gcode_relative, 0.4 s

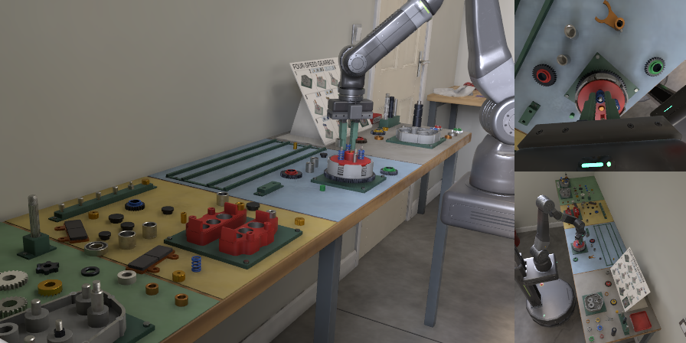R 430 129 943, 0 0 -100, -71 -70 0, 16. Base. Camera -154 1511 1283, 51 -81 -27, -84 -54 3

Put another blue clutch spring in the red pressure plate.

G91 G1 X-0.4 Y0.1 Z-7.1 A0.0 B0.0 C0.0 S0.0
